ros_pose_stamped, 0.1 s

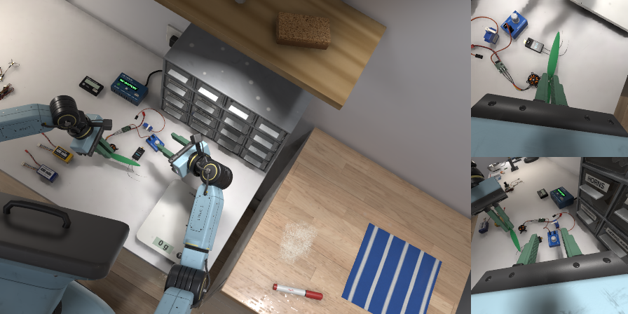R 585 47 99, 23 86 -47, 97 -26 0, 45. L 478 186 50, 12 -50 -86, -98 -21 -1, 8. Camera 31 -223 1479, 41 5 -91, 49 -85 17
right_pose: {position: {x: 0.5845, y: 0.0467, z: 0.0995}, orientation: {x: -0.679, y: -0.521, z: -0.409, w: 0.316}}
right_gripper: {position: 0.0449}
left_pose: {position: {x: 0.4779, y: 0.1857, z: 0.0500}, orientation: {x: 0.749, y: -0.606, z: 0.213, w: 0.164}}
left_gripper: {position: 0.0078}

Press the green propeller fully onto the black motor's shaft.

right_pose: {position: {x: 0.5839, y: 0.0455, z: 0.1064}, orientation: {x: -0.678, y: -0.521, z: -0.409, w: 0.318}}
left_pose: {position: {x: 0.4777, y: 0.1859, z: 0.0501}, orientation: {x: 0.749, y: -0.606, z: 0.213, w: 0.164}}
left_gripper: {position: 0.0000}
